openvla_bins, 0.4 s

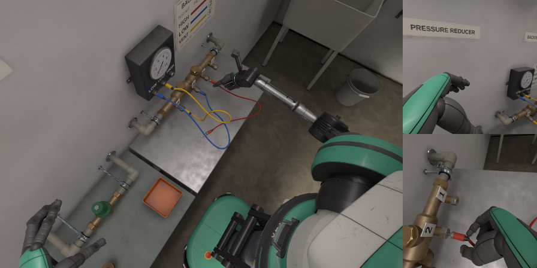R 74 -232 1045, -78 23 59, 45 -46 77, 8, tips 15 30 125, 15 64 125, 6 43 74, -10 41 66, -21 39 59. L -246 183 451, 18 -40 90, 68 71 18, 96, tips 15 12 123, 21 -106 124, 4 -106 125, -13 -107 122, -28 -104 102. Base. Camera 990, 7 -40 -91

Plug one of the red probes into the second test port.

128 128 128 128 128 128 1 128 133 127 128 125 128 128 128 128 128 128 128 128 128 128 128 128 128 128 128 128 255 128 128 128 128 128 128 128 128 128 128 128 128 128 128 128 128 128 128
